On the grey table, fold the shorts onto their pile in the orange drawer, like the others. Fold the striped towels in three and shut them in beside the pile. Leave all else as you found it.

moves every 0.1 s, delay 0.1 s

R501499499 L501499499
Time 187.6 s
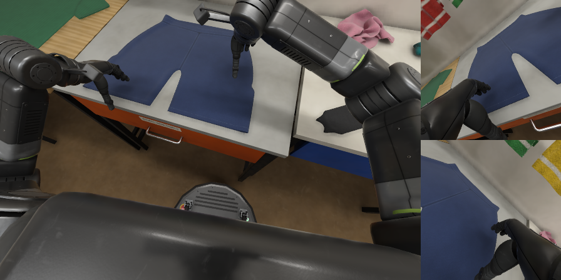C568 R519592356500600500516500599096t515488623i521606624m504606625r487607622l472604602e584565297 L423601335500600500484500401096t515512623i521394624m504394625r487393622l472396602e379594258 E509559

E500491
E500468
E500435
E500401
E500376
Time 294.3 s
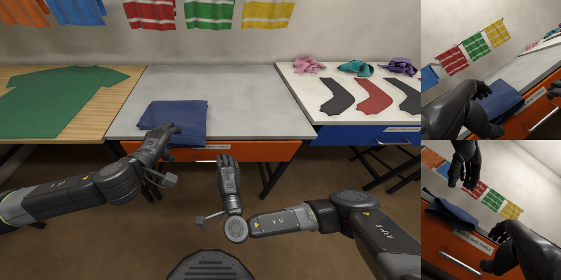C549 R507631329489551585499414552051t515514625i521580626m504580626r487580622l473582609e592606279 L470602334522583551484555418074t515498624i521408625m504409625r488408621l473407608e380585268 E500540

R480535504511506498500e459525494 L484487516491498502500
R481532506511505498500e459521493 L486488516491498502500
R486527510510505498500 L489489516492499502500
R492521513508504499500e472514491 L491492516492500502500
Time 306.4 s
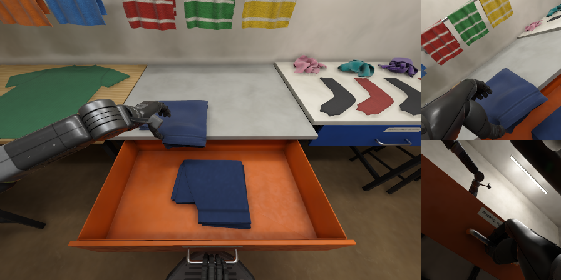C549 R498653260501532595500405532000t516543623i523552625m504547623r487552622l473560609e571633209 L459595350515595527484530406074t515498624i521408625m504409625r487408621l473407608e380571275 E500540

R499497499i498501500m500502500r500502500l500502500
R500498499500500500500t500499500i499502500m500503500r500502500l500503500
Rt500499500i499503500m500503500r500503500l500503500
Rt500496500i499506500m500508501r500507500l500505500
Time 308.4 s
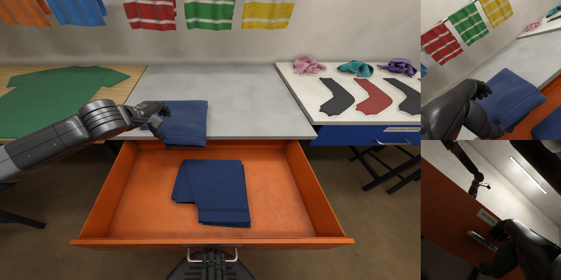C549 R498652259500532595500405532062t515509624i521588625m504584625r487585622l472587610e571635220 L459595351515595527484530406074t515498624i521408625m504409625r487408621l473407608e380571275 E500540

R507498479i500497500
R506498483e504498485
R503499490i499498500e503498488
hold
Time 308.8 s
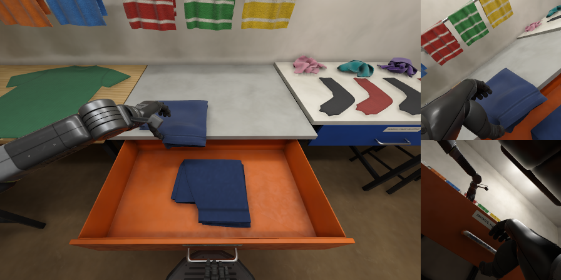C549 R500652252501532595500405532060t515509624i521585625m504584625r487585622l472587610e572634216 L459595351515595527484530406074t515498624i521408625m504409625r487408621l473407608e380571276 E500540

Ri500499500
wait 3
R501499501
R502500502
hold
hold
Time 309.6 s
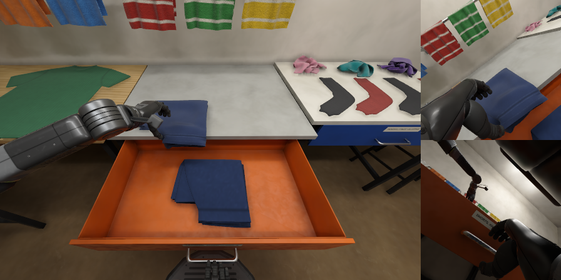C549 R500652252500532595500405532060t515509624i521584625m504584625r487585622l472587610e572634215 L459595351515595527484530406074t515498624i521408625m504409625r487408621l473407608e380571276 E500540

hold
R501498500e501498496 L501497500
R501492500501500500500e500493498 L501491500e500490498
R501485500e499486504 L501482500e501481497
R500479500e498481508 L501476499e501476495
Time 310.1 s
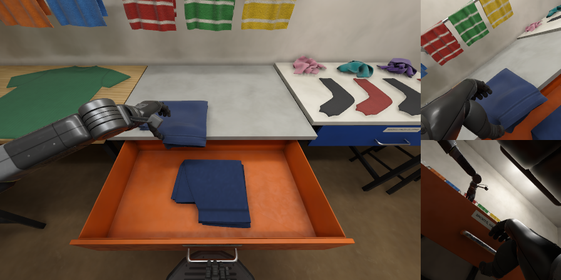C549 R500652253501531595500405531060t515509624i521584625m504584625r487585622l472587610e573634215 L459595351515595527484530406074t515498624i521408625m504409625r487408621l473407608e380571276 E500540

R500476500e498479511 L501476499e502475495
R501475500e497479514 L501477500e502476496
R501477500e496479516 L501479501e502477496
R501483501e494479511 L501485502e502479496
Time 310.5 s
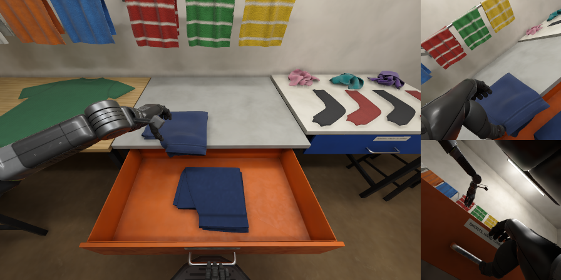C546 R500653259500531595500405531060t515509624i521584625m504584625r487585622l472587610e572636225 L459595356515595527484530406074t515498624i521408625m504409625r487408621l473407608e381570280 E500540

R500490501e496485505 Le502487497
hold
hold
hold
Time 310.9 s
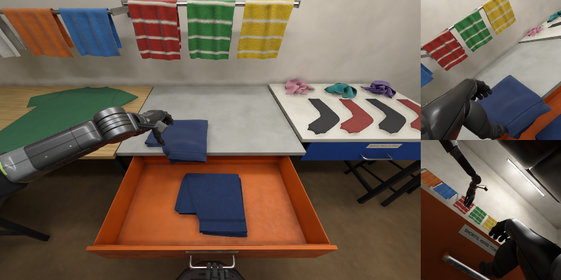C545 R500655262500531595500405531060t515509624i521584625m504584625r487585622l472587610e570637231 L459598360515595527484530406074t515498624i521408625m504409625r487408621l473407608e382572282 E500540

hold
hold
R524499501499496500500t500497500i500503500m500503500r500503500l500503499e528494500
R547499502499493500500t500492500i500507500m500508500r500508500l500507498e555485498
